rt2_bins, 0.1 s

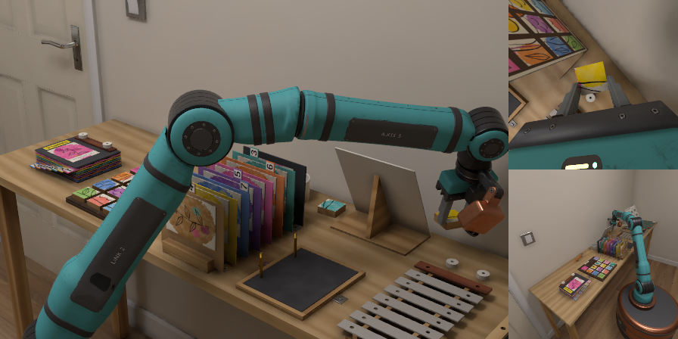R 620 -658 93, 21 23 -95, 75 -66 1, 49. Camera -798 -1003 817, 79 47 -40, 51 -86 0

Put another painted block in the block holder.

0 129 133 140 126 127 137 165
